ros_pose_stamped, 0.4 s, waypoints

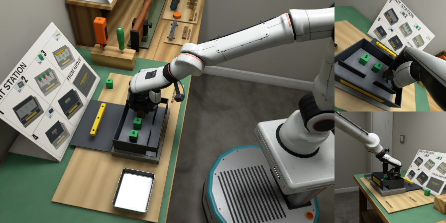R 656 -169 84, 5 -2 -100, 93 -36 6, 5, tips 22 52 176, 22 94 178, 9 62 97, -14 57 86, -30 57 78. Base. Camera 740 451 852, -17 -60 -78, -98 20 6
pose: {position: {x: 0.6564, y: -0.1690, z: 0.0839}, orientation: {x: 0.825, y: 0.565, z: 0.016, w: 0.025}}
gripper: {position: 0.0048}
thumb: {thumb_x: 0.0218, thumb_y: 0.0518, thumb_z: 0.1761}
index: {index_x: 0.0224, index_y: 0.0940, index_z: 0.1777}
middle: {middle_x: 0.0092, middle_y: 0.0617, middle_z: 0.0969}
ring: {ring_x: -0.0140, ring_y: 0.0572, ring_z: 0.0862}
little: {little_x: -0.0297, little_y: 0.0569, little_z: 0.0778}
base: {forward: 0.0000, left: 0.0000, turn_left: 0.000}

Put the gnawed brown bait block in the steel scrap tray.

pose: {position: {x: 0.6564, y: -0.1690, z: 0.0959}, orientation: {x: 0.827, y: 0.561, z: 0.018, w: 0.027}}
gripper: {position: 0.0000}
thumb: {thumb_x: 0.0232, thumb_y: 0.0617, thumb_z: 0.1730}
index: {index_x: 0.0236, index_y: 0.0834, index_z: 0.1752}
middle: {middle_x: 0.0092, middle_y: 0.0618, middle_z: 0.0916}
ring: {ring_x: -0.0141, ring_y: 0.0586, ring_z: 0.0810}
little: {little_x: -0.0301, little_y: 0.0584, little_z: 0.0738}
base: {forward: 0.0001, left: -0.0001, turn_left: 0.000}
